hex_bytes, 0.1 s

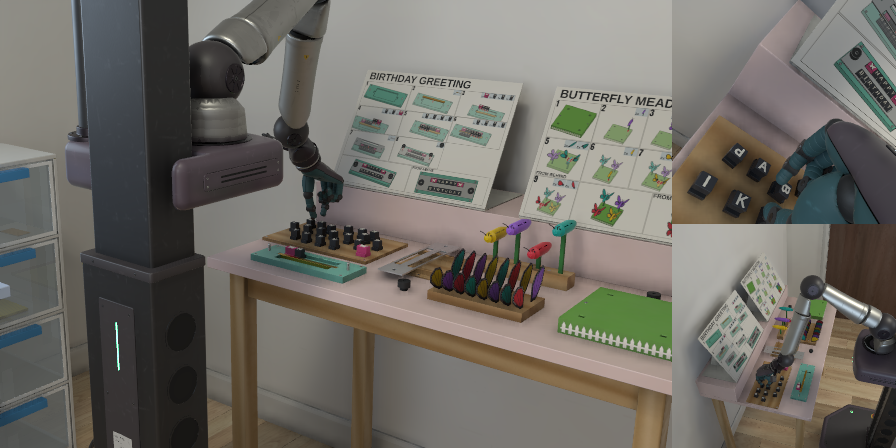R -32 527 1986, 0 100 0, 62 0 78, 9, tips 15 30 124, 15 64 125, 6 43 74, -10 40 66, -21 39 59. Base. Camera 589, 0 27 96, 100 -2 0

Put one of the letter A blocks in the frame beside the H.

81F839803800800800E77800800800800800800800800800800800800800800800800800800
